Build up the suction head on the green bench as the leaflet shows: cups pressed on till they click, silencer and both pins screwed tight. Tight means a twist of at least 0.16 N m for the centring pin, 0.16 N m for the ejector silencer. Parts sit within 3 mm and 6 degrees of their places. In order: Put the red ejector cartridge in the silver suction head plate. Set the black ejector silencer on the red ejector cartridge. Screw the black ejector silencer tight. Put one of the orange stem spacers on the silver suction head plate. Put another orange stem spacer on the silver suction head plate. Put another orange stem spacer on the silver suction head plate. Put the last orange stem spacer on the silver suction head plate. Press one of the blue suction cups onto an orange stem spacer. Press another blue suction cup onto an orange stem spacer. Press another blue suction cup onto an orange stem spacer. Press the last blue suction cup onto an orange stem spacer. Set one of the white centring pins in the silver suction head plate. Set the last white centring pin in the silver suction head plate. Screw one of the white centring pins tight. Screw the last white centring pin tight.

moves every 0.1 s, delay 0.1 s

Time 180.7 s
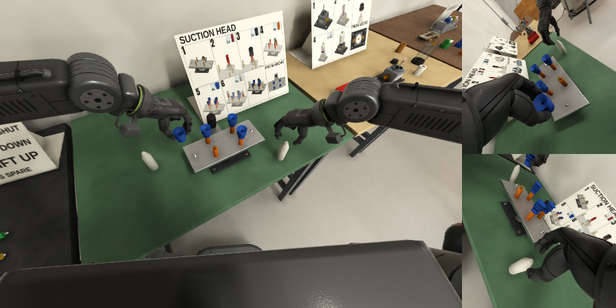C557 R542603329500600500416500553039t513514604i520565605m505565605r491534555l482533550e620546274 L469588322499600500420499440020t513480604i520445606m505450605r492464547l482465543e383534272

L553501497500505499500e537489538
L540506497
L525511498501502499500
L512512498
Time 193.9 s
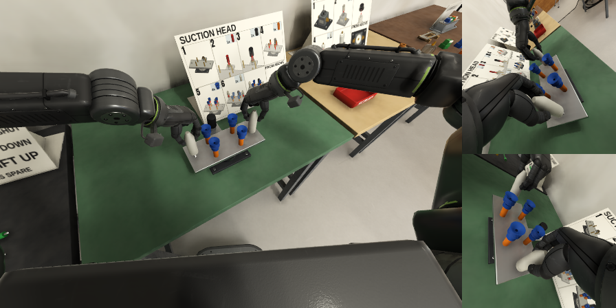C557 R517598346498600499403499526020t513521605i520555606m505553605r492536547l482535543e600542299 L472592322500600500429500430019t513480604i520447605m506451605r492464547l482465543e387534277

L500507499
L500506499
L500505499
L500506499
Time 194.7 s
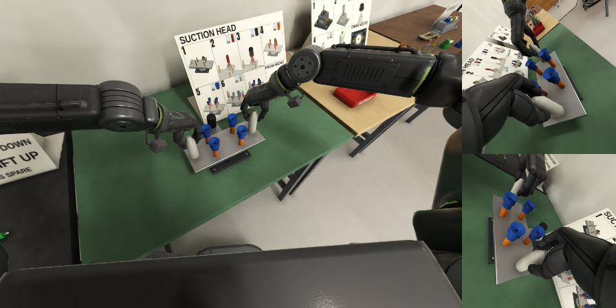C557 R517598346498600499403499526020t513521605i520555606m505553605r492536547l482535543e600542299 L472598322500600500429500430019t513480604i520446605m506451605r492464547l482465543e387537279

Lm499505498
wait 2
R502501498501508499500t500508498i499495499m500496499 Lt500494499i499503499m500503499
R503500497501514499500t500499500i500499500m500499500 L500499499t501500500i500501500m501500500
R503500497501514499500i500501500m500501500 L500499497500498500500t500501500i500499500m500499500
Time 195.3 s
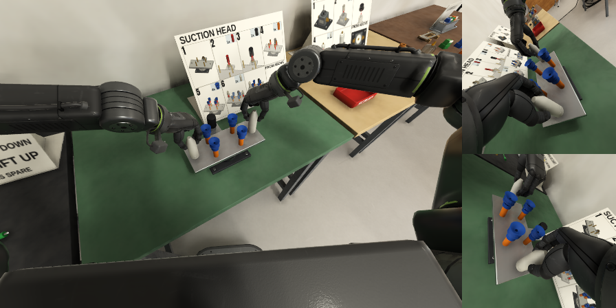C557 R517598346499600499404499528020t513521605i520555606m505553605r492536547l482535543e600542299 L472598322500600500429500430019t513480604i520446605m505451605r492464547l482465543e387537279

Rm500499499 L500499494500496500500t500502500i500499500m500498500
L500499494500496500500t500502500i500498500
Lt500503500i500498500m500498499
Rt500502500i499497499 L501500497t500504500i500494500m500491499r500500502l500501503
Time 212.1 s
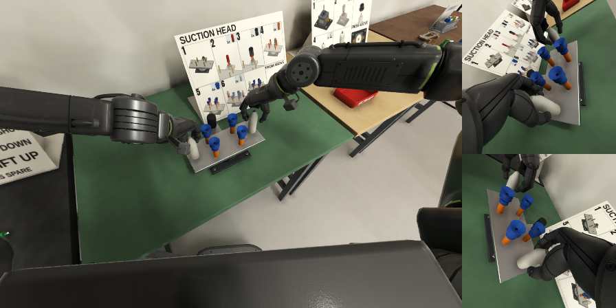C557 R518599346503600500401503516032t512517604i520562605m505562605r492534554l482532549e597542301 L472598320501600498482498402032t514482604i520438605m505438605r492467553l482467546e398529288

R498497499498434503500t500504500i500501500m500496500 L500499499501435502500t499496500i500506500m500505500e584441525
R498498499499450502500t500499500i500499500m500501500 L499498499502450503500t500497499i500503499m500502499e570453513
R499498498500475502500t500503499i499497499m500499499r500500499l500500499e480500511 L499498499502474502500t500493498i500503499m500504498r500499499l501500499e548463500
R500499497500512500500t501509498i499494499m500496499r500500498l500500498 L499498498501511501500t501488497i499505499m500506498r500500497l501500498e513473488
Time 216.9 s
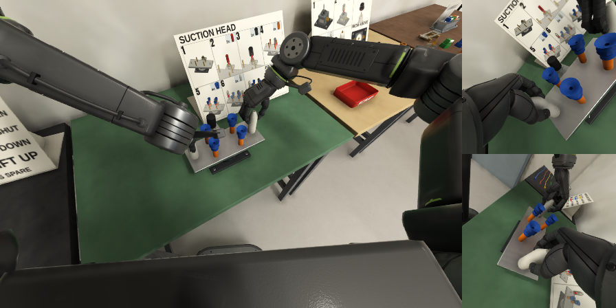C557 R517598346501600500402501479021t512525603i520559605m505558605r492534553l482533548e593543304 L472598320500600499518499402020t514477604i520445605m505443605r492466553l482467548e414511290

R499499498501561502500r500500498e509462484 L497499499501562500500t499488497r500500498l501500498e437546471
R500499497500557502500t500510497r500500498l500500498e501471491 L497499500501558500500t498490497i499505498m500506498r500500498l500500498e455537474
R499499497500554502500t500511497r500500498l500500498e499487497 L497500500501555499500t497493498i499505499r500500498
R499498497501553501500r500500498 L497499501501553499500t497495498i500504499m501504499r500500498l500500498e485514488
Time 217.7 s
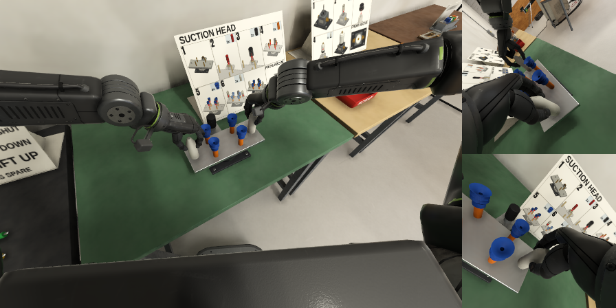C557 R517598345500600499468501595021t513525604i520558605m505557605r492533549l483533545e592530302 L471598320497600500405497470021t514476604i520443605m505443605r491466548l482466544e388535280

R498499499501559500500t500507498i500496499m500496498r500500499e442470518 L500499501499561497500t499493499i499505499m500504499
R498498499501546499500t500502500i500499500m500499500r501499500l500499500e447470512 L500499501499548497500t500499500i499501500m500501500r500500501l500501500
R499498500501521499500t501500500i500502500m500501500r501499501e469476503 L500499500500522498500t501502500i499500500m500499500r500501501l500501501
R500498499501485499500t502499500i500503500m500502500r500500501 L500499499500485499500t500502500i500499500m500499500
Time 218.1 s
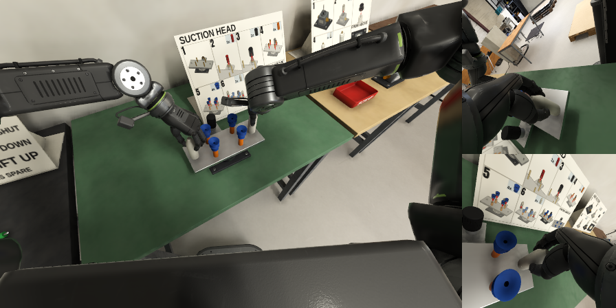C557 R517599345499600499525501597022t511523604i520558605m505557605r492533548l482533544e579523306 L471598321499600500404499527021t514476604i521442606m505442606r492465548l482466543e392541286

R501499499500457500500t502499500i500503500m500503500l501500501 L500500498500456500500t500503500i500499500m500498500
R502499498500442500500t502499500i500503500m500503500 L500499498500442500500t500503500i500499500m500497500
R502499498500438500500m500503500e551522481 L501499498501439500500t500504500i499498500m500496500
R502500498500438500500t500499499i499500500e543524483 L502498497501440499500i499498499e494479486
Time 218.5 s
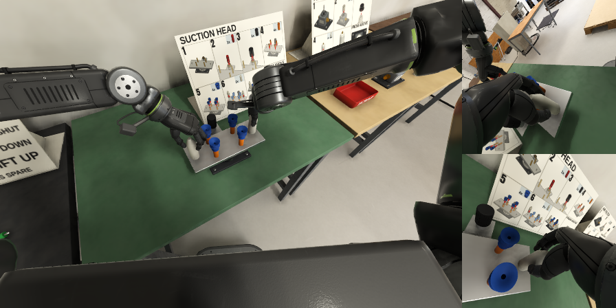C557 R517599345500600499493501600027t513521604i520561605m505560605r492533549l483533545e585521303 L471599321498600500400498494027t514479604i521439606m505440606r492466549l482467544e389538281

R502500499500439501500t500497500i500499500r500500502l500500501 L503498496501441499500m500499500e495498494
R502499501501441502500i500500501r500500503l500500502e520517492 L503498497501442498500r500500501l501500501
R500498502501444502500r500500503l500499502e517532498 L502498500502443498500t499502500r500501502l501500503
R500497503501445502500t500498500r500500503e511545505 L502498501502443498500r500499504l501501503
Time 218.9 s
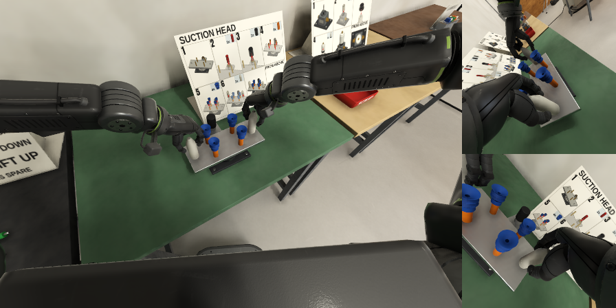C557 R518599345502600499424503565031t513518604i520562605m505562605r492533552l483533546e597530298 L471599320498600499433498426032t514482604i520437605m505437606r492466549l482467545e388535280

R501498502500440502500l500500501 L502498501501439499500i500501500r500500504e535487533
R501499501500434503500t500502500i500496499m500497500r499501503l500501503 L503499500501435500500t499497500i500502500m500504499r500500505l500500503e556466540
R499499500499430503500t500504500i500493499m500495500 L502499500501431501500t499495500i500504500m500506499r500500503l500500503e575446538
R498498499499432503500i500498499m500495500 L501499500501433502500i500504500e585440529
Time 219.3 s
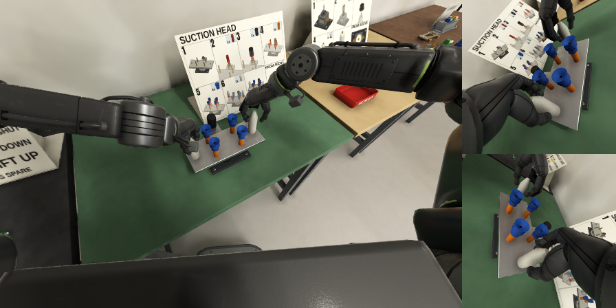C557 R518599346503600500400503509032t513517604i520562606m505561605r492533554l482532548e597541301 L472598320501600498488498401032t513483604i520438605m505438606r492466554l482468548e397531288

R499498498499447502500t499503501i500499500m500496500 L499498500502446502500t500496500i500504500m500504500e572451516
R500498498500468502500t499503501m500501500e475500513 L499497499501468502500i500504500m500499500e550465505
R500499497500505500500t500502500i499497500m500498499r500500499 L499498498501504502500t500497499i499500500m500501499e518472491
R500499497500537499500t501507498i499494499m500495498r500500498l500500498 L499498498500536501500t501491498i500502500m500504499r500500498l500500498
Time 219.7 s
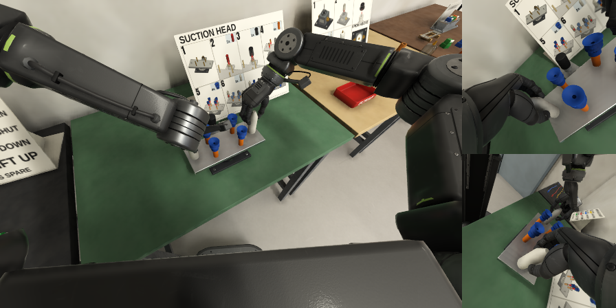C557 R517598346499600500416499446025t512522605i520561606m505559606r491534556l482533550e587546307 L472598320501600500551500414024t513479605i520443605m505442605r492466555l482467550e421512293

R501499497500559499500t501511496i499492498m500492497r500500497 L499499497500558501500t501488497i500503499m500506498e449507477
R500499498501567500500l501500498 L498499497500567500500t500487497i500504499r500500497l501500498e425534473
R500499499501566501500i499493498m500492497r500500498l501500498 L497499499500566500500m500507498l501500498e424546471
R499498498501562502500r500500498e510462483 L497499500501562500500t499487496i499505498m500509497r500500498e436547471
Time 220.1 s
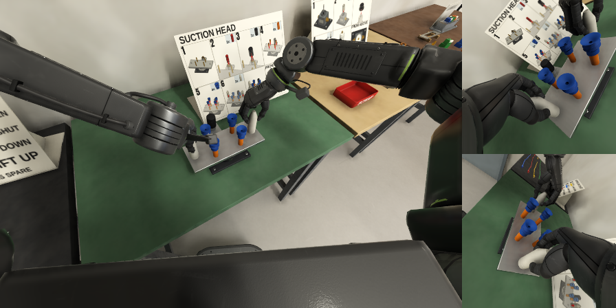C557 R517599346502600500400502497021t513525603i520559605m505558605r491534553l482533548e595541302 L472598320500600499500499400020t514476604i520444605m505442605r492466553l482467548e408514288

R500498497501558502500m500493498r500500498l500500498e502469490 L497500500501558500500t498488496r500500498l500500498e453539474
R500498497501555502500i499494499r500500498l500500498e499486496 L497500500501555499500i499506499m499510497r500500498l500500498
R499498497501553502500r500500498 L497499501500553499500e484512487
R499498498502553502500 L498499502501552499500t497489497r500500498l500499498e489522496
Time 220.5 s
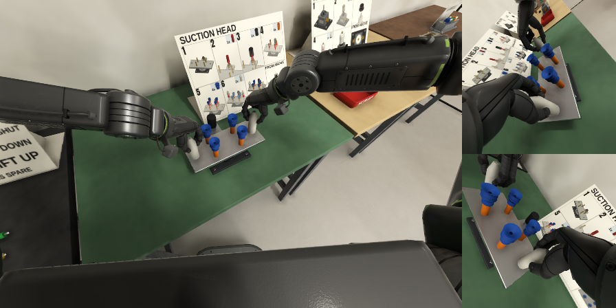C557 R518599345502600499427502568021t513525603i520559605m505557605r492534551l482533545e598531298 L472598319499600499429498430020t515475604i520443605m505442605r492466551l482467546e390527278

R498498499502554501500r500501498l500501498 L498499503501553499500e491535504
R498498499501556501500r500501498 L498499503500556498500
R497498499501561500500e454486522 L499499502499561498500t494488496r500499498l500499499
R497499499501560500500t500506499i499496499m500496499e443472519 L499499502499561497500t496493498i499504499m500506498r500499499
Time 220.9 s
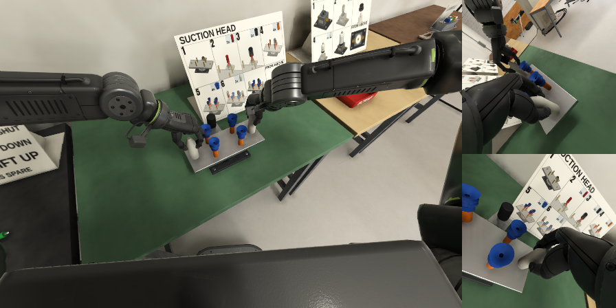C557 R517599345500600499483501598021t513525603i520559605m505557605r492535548l482534543e589529304 L471598320498600500401498485020t517475604i520443605m505443605r492466549l482466544e389538282

R498498500501548499500t500502500i500499500m500499500r500500501l500500501e446467512 L500499502499549497500t499499500i500501500m500502500r500500501l500501500
R499498500501531499500t501500500i500501500m500501500e460473505 L500499502500533498500t500501500i500499500m500499500r500501501l500501501
R500498499501516499500t501500500i500503500m500502500 L500499501500517499500t499502500m500499500
Rt502499500i500503500m500503500 Lt499502500i500499500m500498500
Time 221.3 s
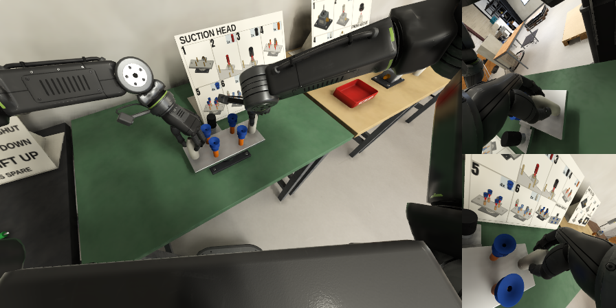C557 R517599345500600499532501595023t512522604i520558605m505558605r492535549l482534544e576521306 L472598321500600500406500534022t517476604i520441606m505442606r492466549l482467544e393542287

Rt501499499i500504500m500503500 Lt500503500i500499500m500498500
Rt501499499i500501500 Lt500504500i499497500m500497500
Li499498499
Rt500498500r500499501l500499501 L501499499500499500500
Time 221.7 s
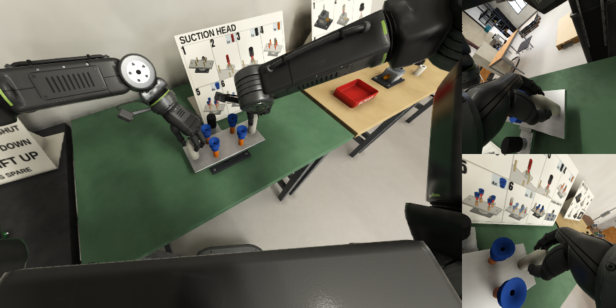C557 R517598345500600500537500593028t513521603i520562605m505561605r492535549l482534544e574520306 L471598321500600500408500540028t516479604i520439606m505439606r492467549l482467544e394542288

R501500499500484500500t500497501r500500502l501499503 L501500498500483500500t499502500r500500503l500500501
R501500500500461501500t499497501m500501500r500500502e532503489 L501500498500461501500t497502500i501500500l500500503e483489480
R501500499500444501500t500497501r500500502l500500503e550514484 L500500497501444501500t497502500r500501503l501501503
R502498498500438501500l500500502 L501499497501439500500r500500502
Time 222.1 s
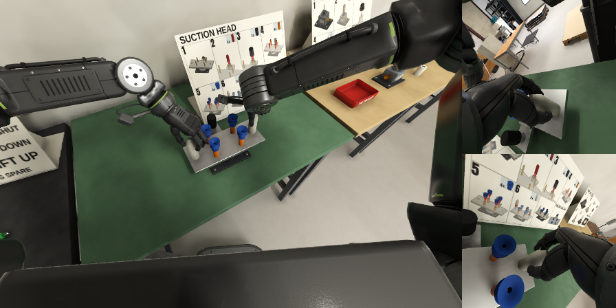C557 R517599345500600499513501599031t513518604i520562605m505562605r492534551l482533547e582521303 L471599320499600500401499515032t515482604i520438605m505438606r492467552l482467546e390539282

R503499498501438501500t500499500r500500502l500500502e549525482 L502498496501439499500r500500502l501501502
R503499499500440501500i500501500 L503498496500442498500e495486489
R502500500500442501500r500500502l500500501e525515489 L502498497500443498500l500500501e497505498
R501498502501444501500r500500502l500500501e519521494 L502498499501444498500r500500501
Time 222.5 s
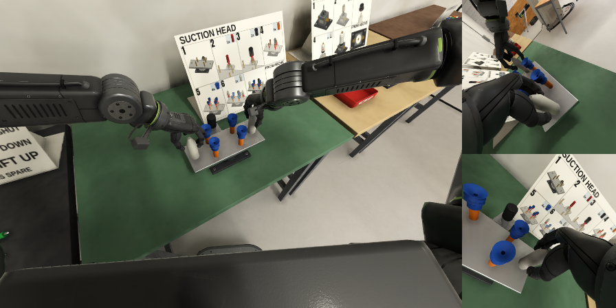C557 R517599345501600498452502587033t513517604i520562605m505562605r492534553l482533549e593526299 L471599320498600499411498454033t513483604i520438605m505438606r492467554l483468549e387533278

R499498503501446502500e516539501 L501498501502444499500t499501500l500499501
R500498502501444502500 L502498501502443499500e523498526
R501499501500439502500 L503498500502438500500r499499501e541480536
R501499501500433503500t500504500i500496500m500495500 L503499499501434500500t500496500i500503500m500505499e562458539
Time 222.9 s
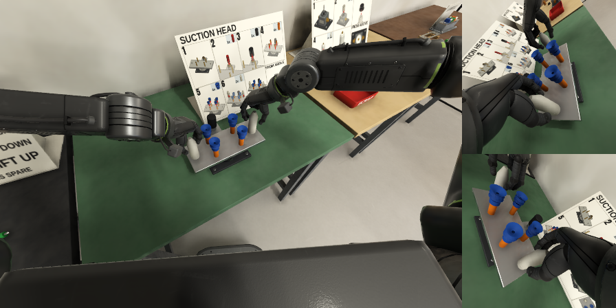C557 R518599346503600500409503540034t513517604i520563605m505562605r492534555l482533550e599536299 L472599320500600498458498409033t513484604i520438605m505438606r492467555l482467549e390535282

R499498500499430503500 L502499500501431501500i500504500e579445537
R498498499499435503500t500504500i500498500m500495500 L500499500501436502500t500496500m500505500e582442525
R498498498499452502500t500503500i500501500m500499500e465509521 L499498500501451502500t500496500i500504500m501500500e567455513
R499499497500478501500t500501500i500498500m500499499e482499510 L499497498501478502500t500501500i500499500e543465500
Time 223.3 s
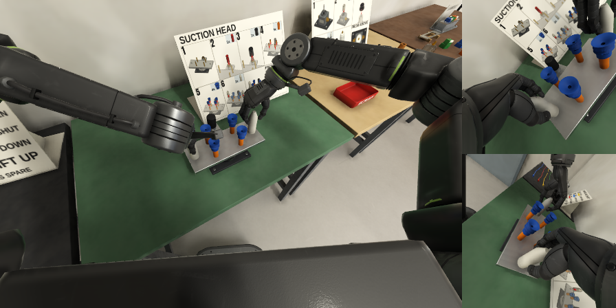C557 R517599346500600500410500457027t513521604i520561605m505559606r492534555l482533550e588547307 L472599320502600499540498408025t513480604i520442605m505442605r491466555l482467550e417516294

R500499497500515500500t500504499i499496499m500496498r500500499l500500499 L499498498501514502500t500496499i499501500m500502499r500500499e508475488
R500499498501545499500t500509498i499493499m500494498r500500497l501500498 L499499498500544501500t501489497i499504499m499507498r500500497l500500498
R501499498500563499500t501512497i499493499m500493498 L498499497500562501500t501485497i499507499m499508498e439516476
R500499498501568500500m500493498l501500498 L498499498500567500500t500487497e422540473
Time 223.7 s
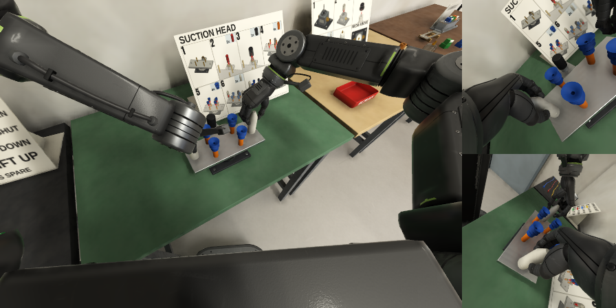C557 R517599346501600500404501474022t513525604i520559605m505558605r492534553l482533548e593543303 L472598320500600499523499403021t514477604i520444605m505443605r491466554l482467549e413511289

R499499498501564501500t501510497i499492498m499491497r500500498l500500498 L497499499501564500500i499505499m500509498r500500498l501500498e427547471
R499498498501559502500r500500498e507463485 L497499500501559500500i499506499m500509497r500500498e442544472
R500499497500554502500m500492498r500500498l500500498e501474492 L497500500501555500500t498489497r500500498l501500498e459533475
R499499497500552502500t500511497m500494498r500500498e499490498 L497500500500554499500r500500498l500500498
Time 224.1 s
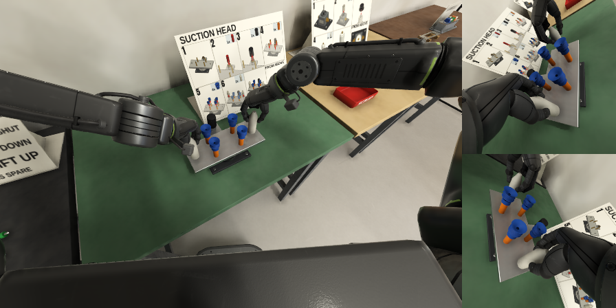C557 R518599346502600500408502539021t514524604i520558605m505556605r492534551l482533546e598534299 L472598320499600499459499409020t515476604i520444605m504442605r491466552l482467547e396523283

R499498498501552502500r500500498l500501498 L497500501500553499500e486512489
R498498499502554501500 L498499502501552499500t497489497m501509497r500499498l500500498e488526497
R498498499502554501500m500493498r500501498l500501498 L499499503501553498500e489545505
R498498499501557500500e468493519 L498499503500556498500
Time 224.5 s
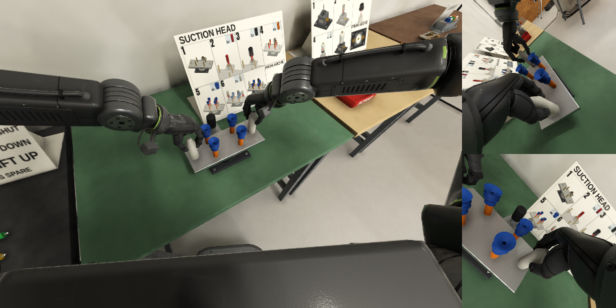C557 R517599345501600499447501585021t513525604i520558605m505557605r492534549l482534544e596531299 L471598320498600499413498450020t515476604i520444605m505443605r492466550l482467545e389529278

R498499500501562500500e451482522 L498500502499562498500t496490497i499505499m500507498r500499499l500499499
R498499500501559500500t501506499i499497500m500496499e443470518 L499499502499560498500t497495498i500503499m500504499
R498498500501545499500t500501500i499500500m500500499r500500501l500500501e448469511 L500499502499546497500t499500500i500501500m500501500r500501500l500500501
R499498500501518499500t501500500i500502500m500501500e472477502 L500499501500518498500t500501500i499500500m500500499r500501501l500501501
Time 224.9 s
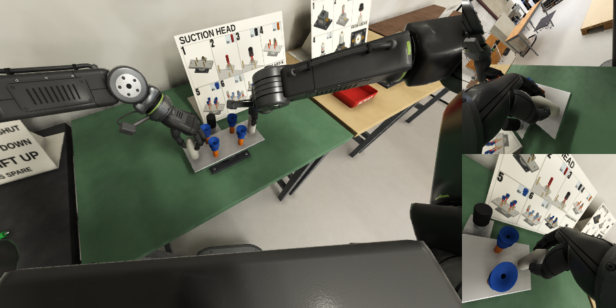C557 R517599345499600499513501599021t512524604i520558605m505556605r492535548l482534543e582526306 L471599320498600500401498516021t515476604i520443605m506442605r492465548l482466543e390541284

R500499499500482499500t501500500i501503500m500502500 L500500500500482499500t500502500i499500499m500499499
R501499498500454500500t502500499i501503500m500503500 L500500498500454500500t500502500i499499499m500498499
R502499498500441500500t501499499i500503500m500503500 L501499498500441500500t500503500i500499500m500498500
R502499498500438500500m500503500e548519481 L501499497500438500500t499505500i500498500m500496500r500500502l501500501
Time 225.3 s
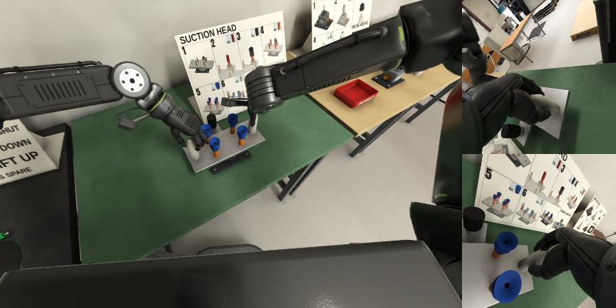C557 R517599345500600500500500600027t512521604i520561605m505559605r492535549l482534544e585522302 L471599321498600500400498502026t515478604i520440605m506440605r492466549l482467544e388540281

R502500499500439500500t500499500i500499500e541522484 L502498497500440499500t498505500i500498500l501500503e493485487
R502500500500440501500t500498500i500499500r500499501l500500501 L502498497501441498500m500499500r500499504e497499495
R502499501500442501500t500497501i500500501m500501500r500498503l500500502e521521493 L502498498501442498500r500500503l500501502
R501498502501444502500i500501500r500498503l500500503e517535499 L502498499502443499500r500499503l500500501
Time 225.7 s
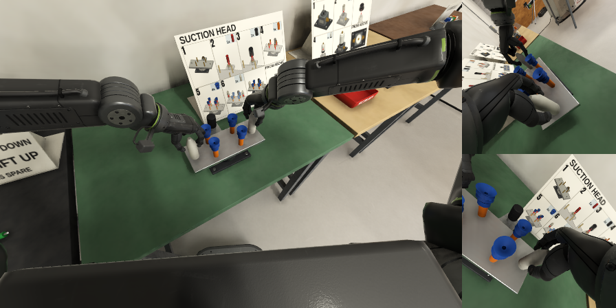C557 R517599345502600499434502575030t512519604i520561605m505561605r492534549l482534545e596528298 L471599320498600499422498437033t514483604i520437605m506437605r492466552l482467547e386537278

R500498502501444502500r500500504l501499504e512548505 L502497500502443499500t499500500r500500502l500500501
R501499501500439502500t500499500 L503498500502439499500l500500502e537485535
R501499501499434502500t500504500i500497500m500497500r500501503l500499503 L503499500501435500500t499497500i500503500m500503500r500501501l500500502e556464540
R499498500499430503500t500505500i500496500m500495500 L502499500501431501500t500496500i500505500m500504500e577442538
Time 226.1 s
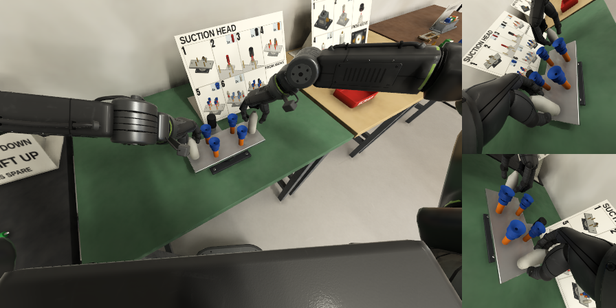C557 R518599346503600500404503527033t512517604i520562605m505562605r492533553l482533548e599539300 L472599320500600499471499404033t513483604i520437605m506438605r492466554l482468548e392536285

R498498499499433503500i500501500 L501499500501434502500t500496500i500505500m500504500e587434528
R498498498499448503500t500501500i500499500m500498500e464509522 L499498500501448502500t500496500i500505500e574444514
Rt501503499i499497499 Lt500501500i500501500m499500500e552457501
R500499497500508500500t501508498i499494499m500497499r500500498l501500498e504493497 L498498499501507502500t500497499i500501499m499502499e518469489
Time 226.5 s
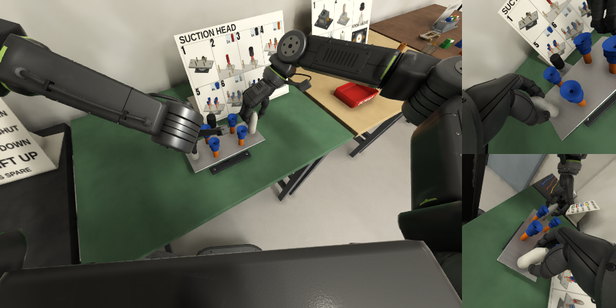C557 R517599346500600500414500449026t512521604i520562605m505558605r492534555l482533550e586547307 L472599320501600500547499412024t513479604i520443605m506441605r492466555l482467550e420513294

R500499497500540499500t501513497i499492499m500494498 L498498498500539501500t501492498i499503499m500505499r500500498l500499498
R501499498500561499500t501511497r500500497 L498499497500560501500t501485497i499507499m500508498l501500498e445510477
R500499498500568500500t502511497i499492499m500493498l501500498 L498499497500567500500i499506499r500500497l501500498e424536474
R499499498501565501500i499491498r500500498 L497499499501564500500i499507499m500508498l501500498e423549472
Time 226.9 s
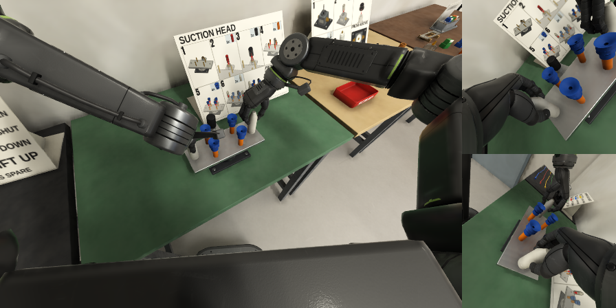C557 R517599346501600500402501479021t512526604i520560605m505558605r492534553l482533548e593544304 L472599320500600499517499402021t514477604i520444605m505442605r492466554l482467548e415510290

R499498498501560502500r499500498l500500498 L497499500501560500500i499508498r500500498e436549472
R499499497501555502500r499500498l500500498e501468490 L497500500501555500500t499489496r500500498l500500498
R499499497500551502500i499493498r500500498e498486497 L497500500500552499500t498491497i499506498m500507498r500500498l500500498
R499499497500549502500 L497500501500550499500t497492498i499505499m500506498r500500498e490500488
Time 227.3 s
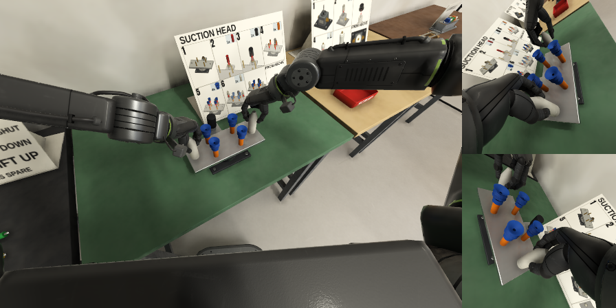C557 R518599346502600500414502550020t513525604i520559605m505557605r492534550l482533546e598532298 L472599320499600499448498415020t515476604i520445605m505442605r492466551l483467546e394524281

R498498498501550501500r500501498l500500498 L498500502501549499500t497494498r500500498l500499498e490515496
R498498499502551501500 L498499503501550499500t497492498m500507498e487538503
R497498499501553500500 L498500502500552498500r500499498e491550510
R497499500501558500500e461491521 L498500502499558498500m499505498l500499499
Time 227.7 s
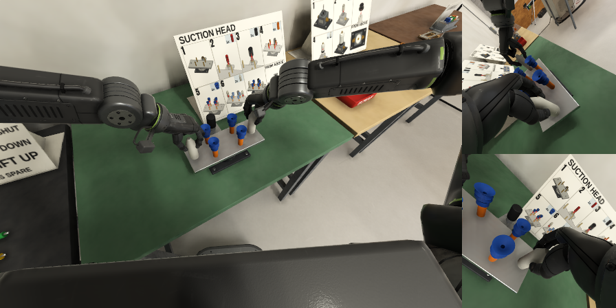C557 R517599345500600499463501593020t512525604i521559605m505557605r492534548l482533544e593530301 L471598320498600500406498465020t515477604i520445605m506443605r492467549l482466544e388532280

R497499500500561500500t502509497i499494499m500495498r500501499l500501500e444477521 L498500502499562498500t497493498i499504499m499504499
R497498500501552499500t501504499i500498499m500498499e445470515 L499499502499553497500t499498499i500502499m500502499r500500501
R498498500501537499500t501500500i500501500m500501500r500499500l500500501e455472508 L500499502499538497500t500501500i500501500m501500500r500501501l500501501
R499498499501520499500t501500500i500503500m500502500r500499501l500499500 L500499501500521498500t499502500i500499500m501499500
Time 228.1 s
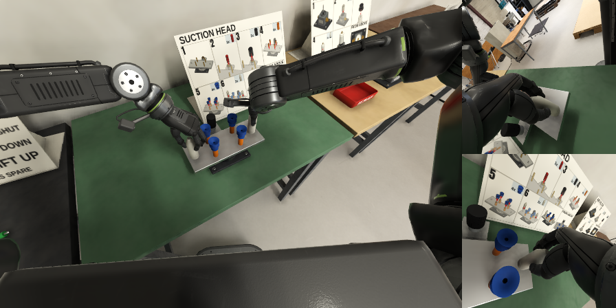C557 R517599345499600499520501598021t511524604i520558605m505557605r492535547l482534544e580524306 L471599320498600500403498523021t516476604i520444606m505442605r492466548l482465543e391540286

R500498499500509499500t502500500i500504500m500502500 Lt499502500i499499500m500498500
R500499499t502500500i500504500m500503500 Lt499503500i499499500m500498500
Rt502499500m500503500 Lt500505500i500496499m500496499r500500501
Ri500500501 Lt499504500i500496499m500497500r500500502l500500502
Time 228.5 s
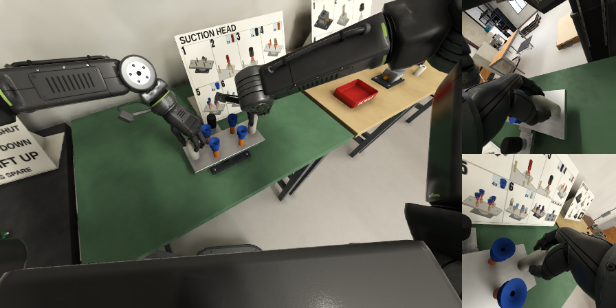C557 R517599345500600500537500593027t511521604i521561605m505559605r492534548l482533544e574520306 L472599320500600500408500540026t515479604i520441606m506440605r492467549l482466544e394542288

Rt501499499i500499500 Lt498503500r500499504l500501503
R501500498500490500500t500499500 L500500499500489500500i500499500r500500504
R501500498500468500500e525500490 L500500499500468501500r500500502l501501502
R502500498500449500500t500498500r500500502l501500501e545509485 L500500498500448501500r499500502l501501502
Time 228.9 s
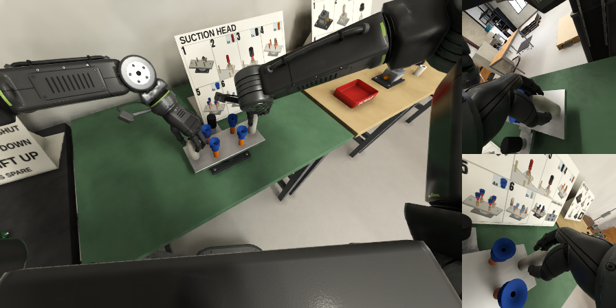C557 R517599345500600500535500594029t512520604i521561605m505561605r492534548l482533544e574520306 L471599320500600500407500538033t513483604i520437605m506437605r492466552l482467547e394542287

R502499498500439501500t500498500m500501500r500500503l501500503 L501499497500439500500l500499503
R503499498500438501500r500500503e550520481 L502498497501438499500r500500502l500499502
R503499499500440501500t500498500i500501500r500500503l500501503e541521483 L502498497501441499500l500500501e495482487
R502500500500441501500r500500504l500500503 L502498497501444499500r500500501l500500501e496501495
